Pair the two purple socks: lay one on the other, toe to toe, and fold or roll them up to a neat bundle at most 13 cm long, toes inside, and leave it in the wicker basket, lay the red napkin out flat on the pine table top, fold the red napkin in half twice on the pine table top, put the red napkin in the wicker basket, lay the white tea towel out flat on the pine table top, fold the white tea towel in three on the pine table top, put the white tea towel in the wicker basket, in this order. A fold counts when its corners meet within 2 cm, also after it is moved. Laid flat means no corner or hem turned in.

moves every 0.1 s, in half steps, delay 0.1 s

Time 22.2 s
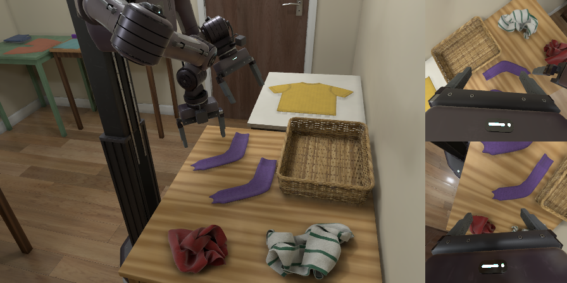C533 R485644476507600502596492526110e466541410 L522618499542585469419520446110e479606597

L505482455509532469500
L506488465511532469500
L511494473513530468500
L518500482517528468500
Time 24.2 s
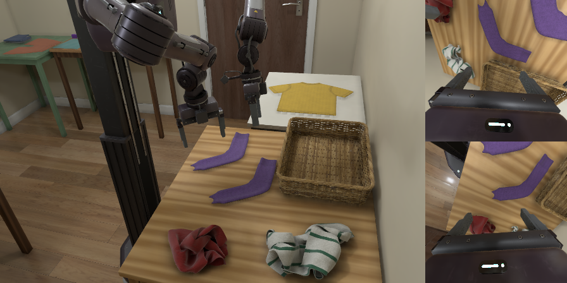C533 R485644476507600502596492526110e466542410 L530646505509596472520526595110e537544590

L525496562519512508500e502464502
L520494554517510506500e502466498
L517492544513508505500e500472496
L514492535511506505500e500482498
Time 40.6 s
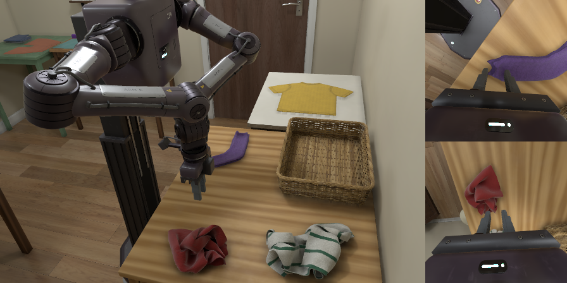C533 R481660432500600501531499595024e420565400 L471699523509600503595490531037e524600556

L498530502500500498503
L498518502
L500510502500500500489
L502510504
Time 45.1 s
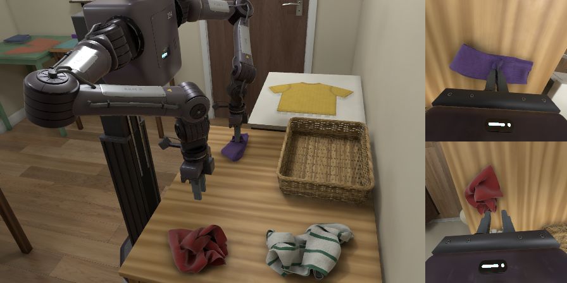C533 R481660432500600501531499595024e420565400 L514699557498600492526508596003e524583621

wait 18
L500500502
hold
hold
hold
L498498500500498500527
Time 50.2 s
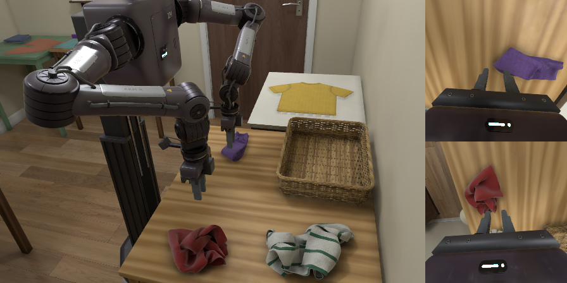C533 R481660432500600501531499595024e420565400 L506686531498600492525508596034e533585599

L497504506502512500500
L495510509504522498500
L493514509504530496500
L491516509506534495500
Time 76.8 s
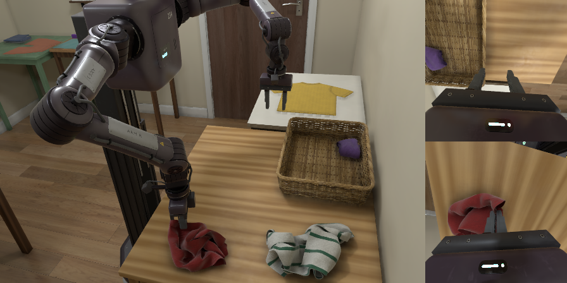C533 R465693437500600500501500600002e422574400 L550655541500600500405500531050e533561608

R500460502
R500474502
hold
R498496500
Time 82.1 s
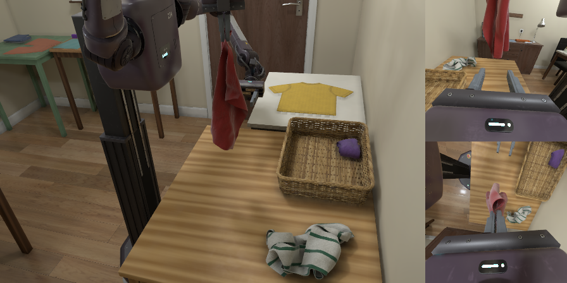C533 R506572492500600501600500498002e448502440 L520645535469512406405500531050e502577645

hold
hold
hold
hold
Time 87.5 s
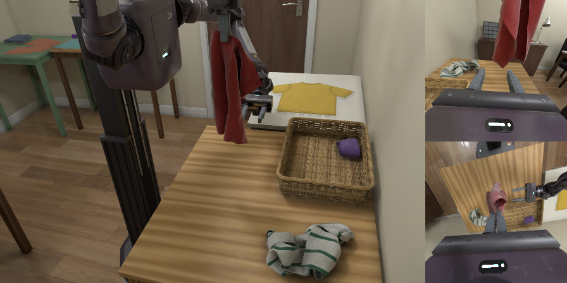C533 R506572492500600501538500593002e444499443 L524649511469512406405500531050e515587631

R496500498500478500500 L500500482
R498500498500486500500 L501500490
hold
hold
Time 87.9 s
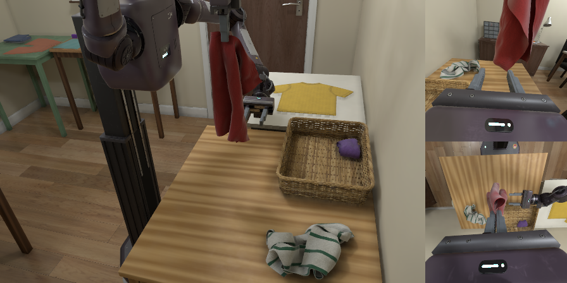C533 R506572492500600500524500597002e445500442 L525649508469512406405500531050e517589628

L496498498
hold
hold
hold
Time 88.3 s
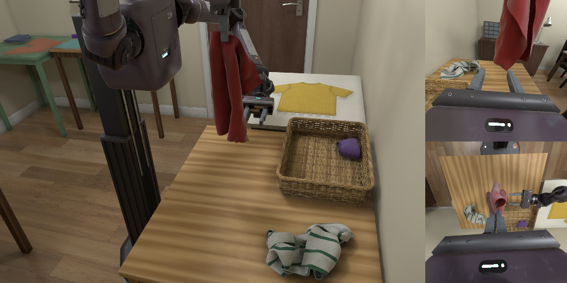C533 R506572492500600500524500597002e445500442 L525649508469512406405500531050e517589628

hold
hold
hold
hold
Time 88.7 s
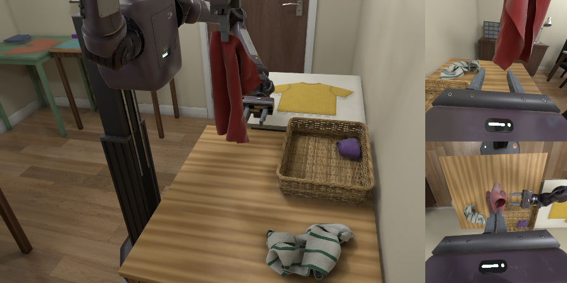C533 R506572492500600500524500597002e445500442 L525649508469512406405500531050e517589628

hold
hold
hold
hold
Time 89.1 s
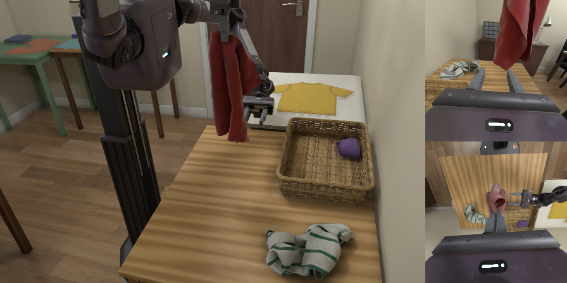C533 R506572492500600500524500597002e445500442 L525649508469512406405500531050e517589628

hold
hold
R496500498500508500500 L496500498
R496500498500518500500 L492502499498498500500
R496498498500526500500 L488504497
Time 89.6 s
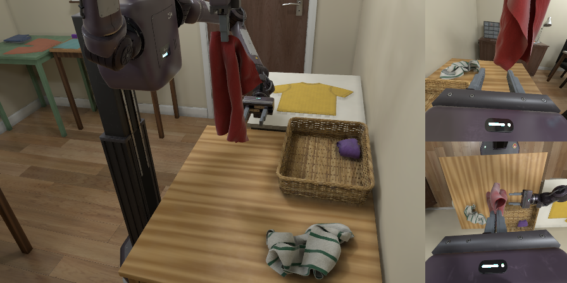C533 R506572492500600500527500596002e445500442 L525649508469512406405500531050e517589628

R496498500500532500500 L488502497
R498498498500534500500 L488502497498500500500
R498500498500534500500 L488504497498498502500
R496500498500536500500 L486504498
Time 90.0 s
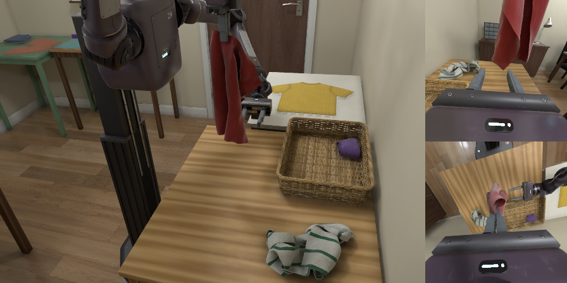C533 R506572492500600500548500588002e446501441 L523650507470511405405500530050e516590628

R496498498500536500500 L486502498498498500500
R496498498500536500500 L488502497
R496500500500536500500e504502500 L488502497498500500500
R498500500500536500500e496496504 L486504498498500500500
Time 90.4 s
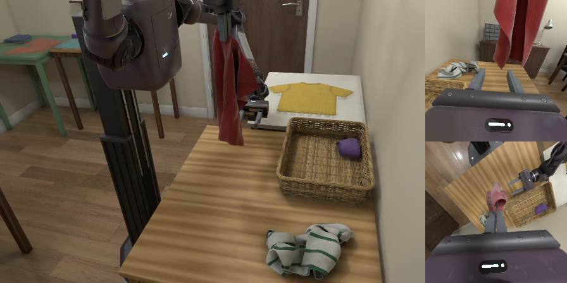C533 R506572492500600500570500571002e448502440 L520651507472509405404500529050e516591628

R498500498500536500500e493494507 L486504499498498500500
R496498498500536500500 L488502499
R496498498500536500500 L488502497498498500500
R498500498500536498500 L488504497
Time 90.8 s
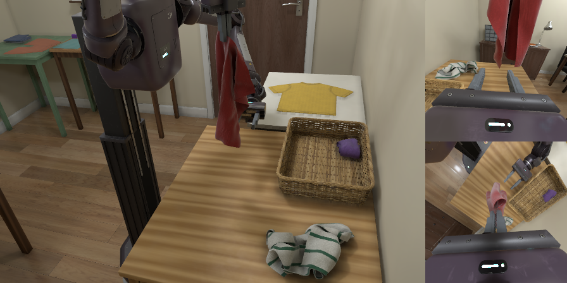C533 R506572492500600500587500549002e447501441 L518652507472508404404500528050e515592628

R498500498500536500500 L488504497
R496498498500534500500e504500502 L488502497498498500500
R496498500500534500500e495494507 L488502497
R496500500500532500500e491492509 L486502499
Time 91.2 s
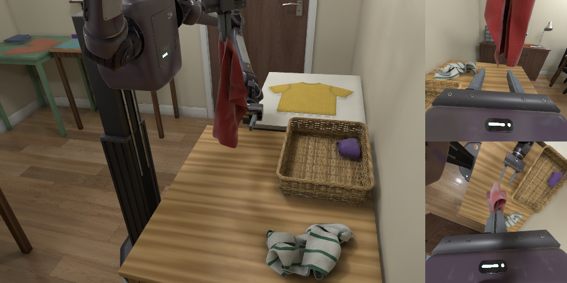C533 R506572492500600500597500524002e448502440 L516653506473506404404500527050e514594628

R496500500500528500500 L488502499498500500500
R496500498500520500500 L492502499
R498498498500514500500 L494502497
L496500498500498500500
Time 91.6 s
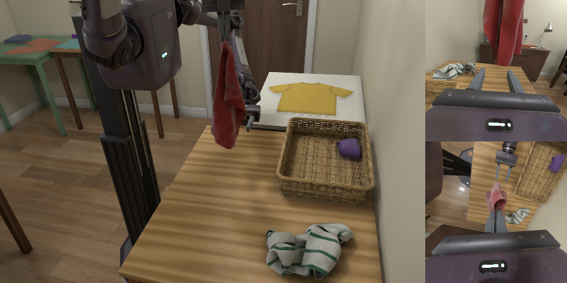C533 R506572492500600500600500503002e447501441 L514654506474505404404500526050e514595628

hold
hold
L498498498
hold
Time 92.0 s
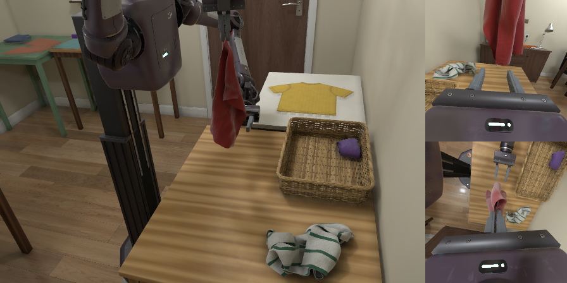C533 R506572492500600500600500500002e448501441 L513654506474505403403500526050e514595628

hold
hold
hold
hold
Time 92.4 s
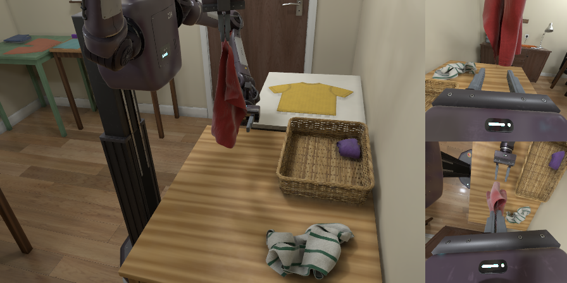C533 R506572492500600500600500500002e448501441 L513654506474505403403500526050e514595628

hold
hold
hold
hold
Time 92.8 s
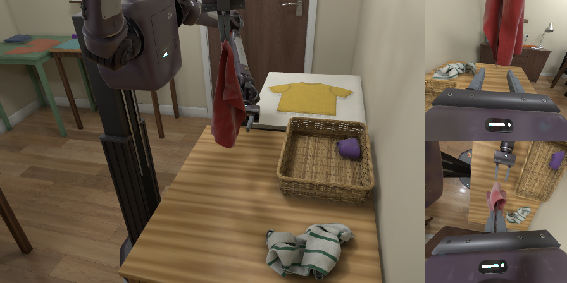C533 R506572492500600500600500500002e448501441 L513654506474505403403500526050e514595628

hold
hold
hold
hold
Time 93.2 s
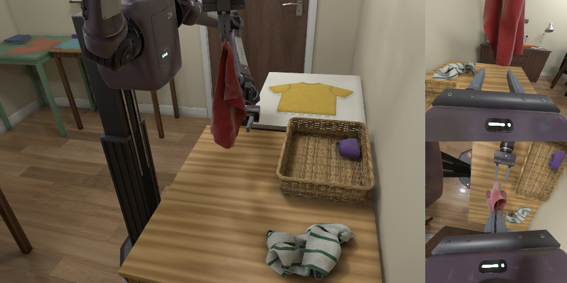C533 R506572492500600500600500500002e448501441 L513654506474505403403500526050e514595628

hold
hold
hold
hold
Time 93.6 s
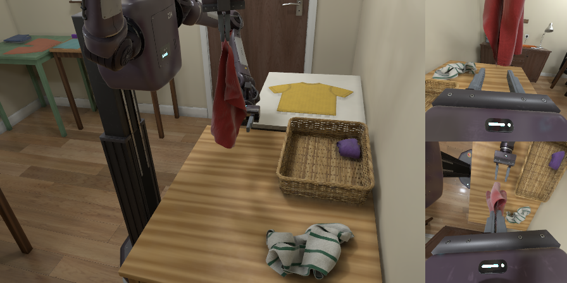C533 R506572492500600500600500500002e448501441 L513654506474505403403500526050e514595628

hold
hold
hold
L492502479
L487504457
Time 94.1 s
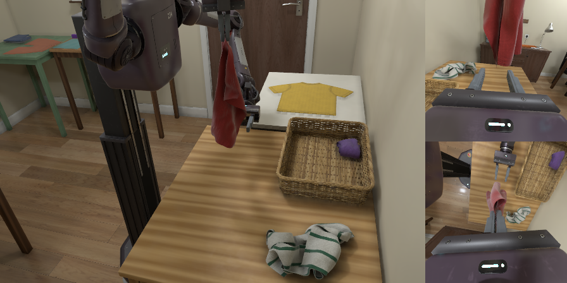C533 R506572492500600500600500500002e448501441 L513654506475505403403500526050e514595628

L484504445
L484504443
L484502447e518518460
L485500455
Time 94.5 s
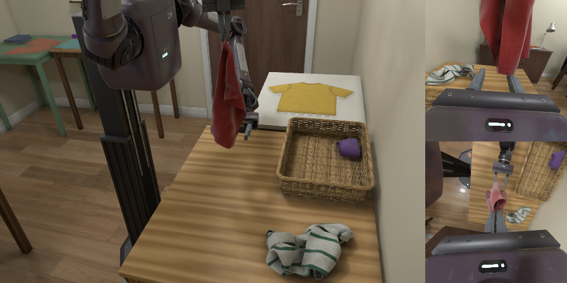C533 R506572492500600500600500500002e448501441 L510655494474505404403500526050e516600621

L488500463
L489500469
L492500479
L495502488
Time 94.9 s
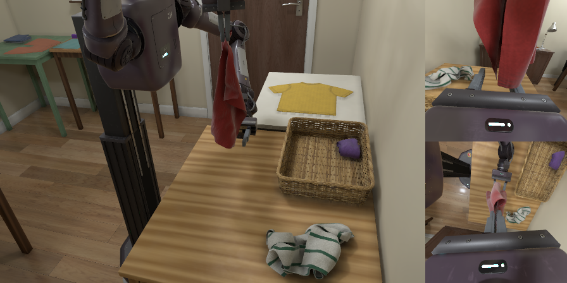C533 R506572492500600500600500500002e447502441 L508655486474505403403500526050e518603615

L497500494
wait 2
L498498500500500500460
L496498500500500500460
L498500500500500500460
L498500500
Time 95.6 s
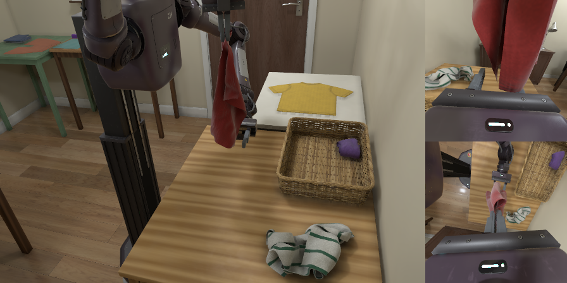C533 R506572492500600500600500500002e447502441 L508655485474505403403500526050e519604614

hold
L498498500500500500460
hold
hold
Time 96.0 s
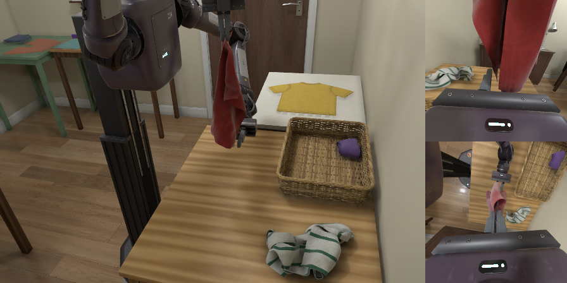C533 R506572492500600500600500500002e447502441 L508656485474505403403500526011e519604614

hold
hold
hold
hold
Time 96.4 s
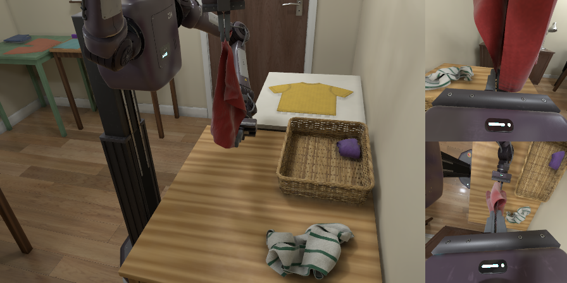C533 R506572492500600500600500500002e447502441 L508656485474505403403500526002e519604614

hold
hold
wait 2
R496502484500504496500 L506496517510500495500
R497506468499506494500 L516492535521498490500
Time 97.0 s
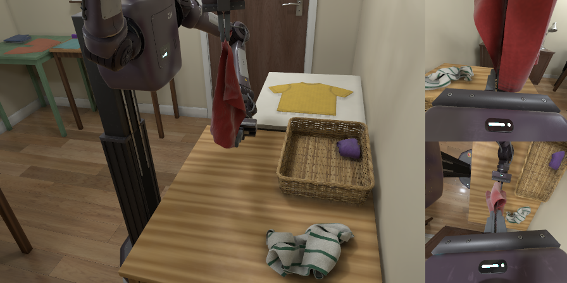C533 R506572492500600500600500500002e447502441 L508656485474506404403500526002e519604614

R498506458499506494500 L521488544527496487500
R499508452499506494500 L525484550531496485500
R502512447499508492500e479512472 L531480549532496482500
R504516447497508492500 L533476545533496484500
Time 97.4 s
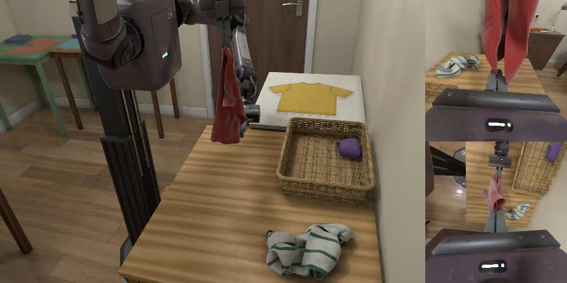C533 R506574482505600500600495495002e444504434 L514653496479529407403505523002e519592623

R506518447497508492500 L534472539533496484500
R510520445499508492500 L536468534535496484500
R514522444499508492500 L537464528535496484500
R514526444497508492500 L537460522533496484500e514446497
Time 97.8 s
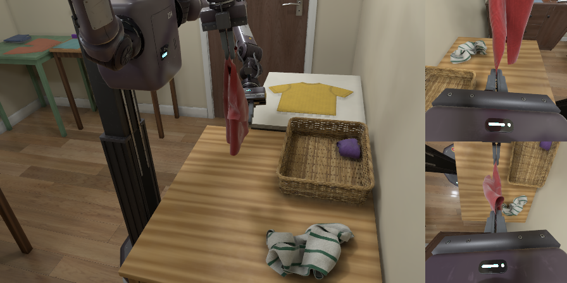C533 R509579470511599498599489489002e439508428 L522646504487554417403511522002e518580630

R516528444497508492500 L536458516533496484500e521448486
R518528444499506492500 L537458512533496484500
R520530444499508492500e496520478 L539456508533496484500
R522532441499508492500e498518482 L541456504535496484500
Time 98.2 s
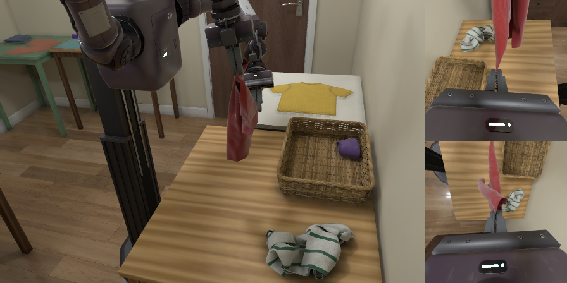C533 R513585458516599497597484484002e438513422 L531637508497573432404517522002e521569628

R524534441497508492500 L540456500535496484500
R526538441497508492500 L538454494533496484500
R528540443499508492500e511540471 L539452488533496484500
R528540441499508492500e513544470 L538450480535494484500
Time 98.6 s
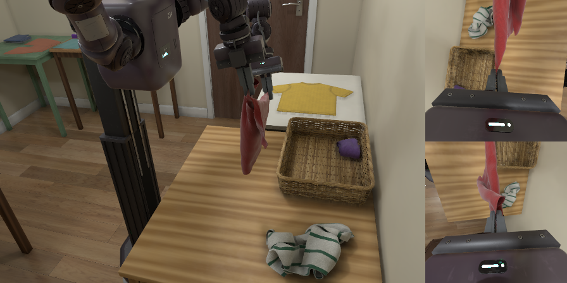C533 R519594445521598494595479478002e437518417 L540627507509588453406522524002e529558616

R528542439497508492500 L537448472534494482500
R530542441497508492500 L535450466533496484500e506424385
R530542444499506492500e514538478 L532452464531496485500e487412381
R529540451499506492500e514542478 L530454465529496485500e474416384
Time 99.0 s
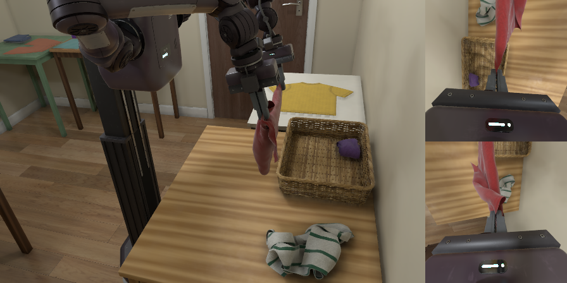C533 R526604431525596492593474473002e439526412 L549616501521595477407527527002e533542593

R520530464499506494500e512534485 L521464472521498488500e470440411
R512518479498504496500e511526489 L512476485513498493500e478466442
R506506495 L506488497e489486471
L502496504500500498500
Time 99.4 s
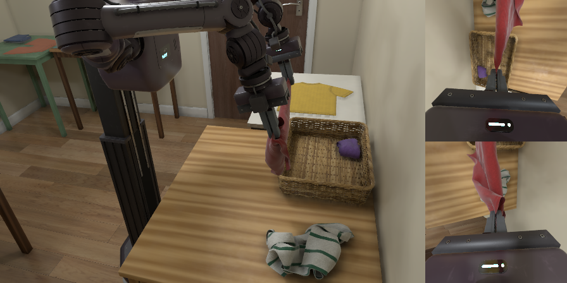C533 R530610423528595491591470470002e441534408 L554610494528596491409529529002e527528574

R499496506
hold
hold
hold
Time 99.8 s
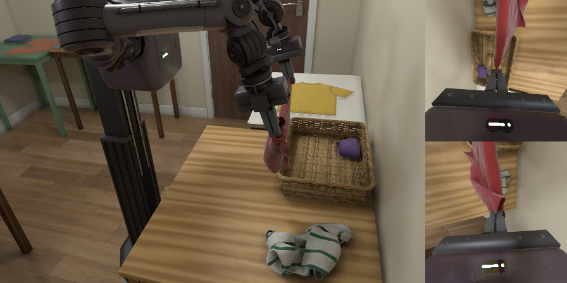C533 R531610424528595490591470471002e441534408 L554610495529595491409530529002e527528573

hold
hold
hold
hold
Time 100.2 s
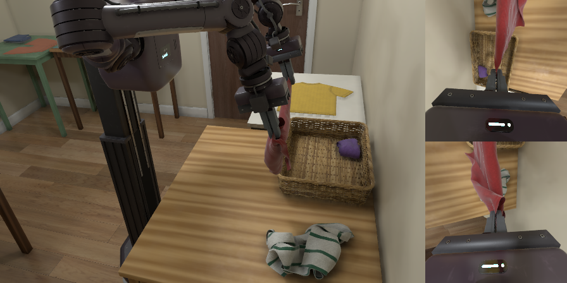C533 R531610423528595491591470471002e441534408 L554610495528595491409530529002e527528573

hold
hold
hold
hold
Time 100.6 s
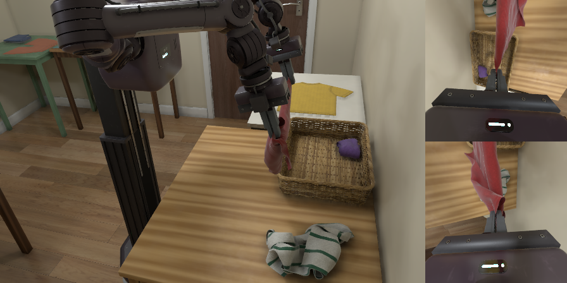C533 R531610423528595491591470471002e441534408 L554610495528595491409530529002e527528573

hold
hold
hold
hold
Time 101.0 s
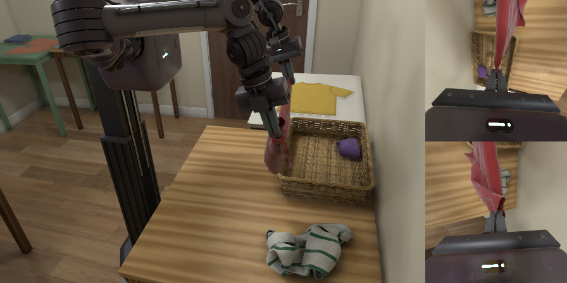C533 R531610423528595491591470471002e441534408 L554610495528595491409530529002e527528573

hold
hold
hold
hold
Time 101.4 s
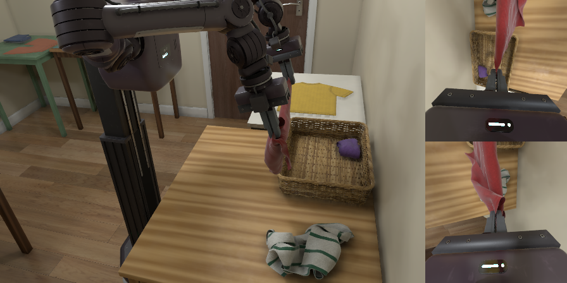C533 R531610423528595491591470471002e441534408 L554610495528595491409530529002e527528573

hold
hold
R496516504502500502500 L496518504500500502500e501502490
R494536505502500504500 L492536505503500506500e501502486
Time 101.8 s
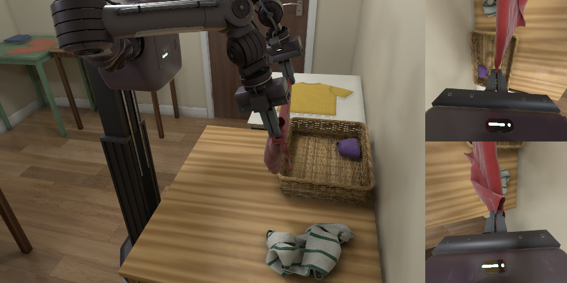C533 R531610423528595491591470471002e441534408 L554610495528595491409530529002e527528573

R492548503503500506500 L490546505503500508500e504512485
R490550505503500508500e522522496 L490550505503500508500e509522487
R488550505503500508500e523530493 L491552507501500508500e513528489
R489550507503500508500e524524495 L489552507501500508500e513528489
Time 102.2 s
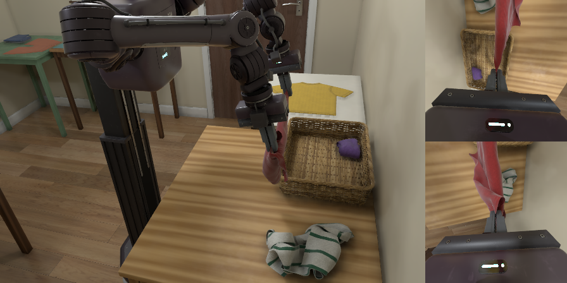C533 R529621424523597493592476470002e444538407 L552621495523597493407523530002e528530571

R487550507503500508500 L489552507503500508500
R487548505501500508500 L487550505503500508500
R485546506501500510500e524522501 L485546506501500510500e513538491
R483542508503500510500e520528498 L483542508503500510500e513538495
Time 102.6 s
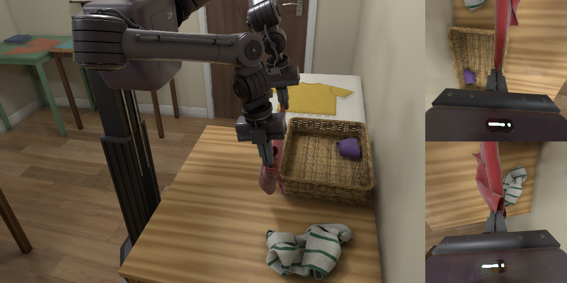C533 R527633425516598495594483470002e447542406 L550633496516599495406517530002e530536569

R477532510503500510500 L477534510503500510500e509528493
R471526511503502510500 L471526511503500510500
R465520514503502510500 L465520514503502510500
R461518514503500510500 L461518516503502510500
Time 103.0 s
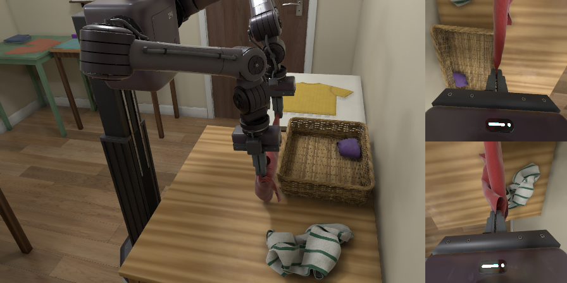C533 R522640426509600497595491469002e449546405 L545640498509600498405509530002e532542568

R459518514503500508500 L460518516503500508500
R460520516503500506500 L460520516501500508500
R458524517503500506500 L457526515501500506500
R454530517501500506500 L454530517503500506500
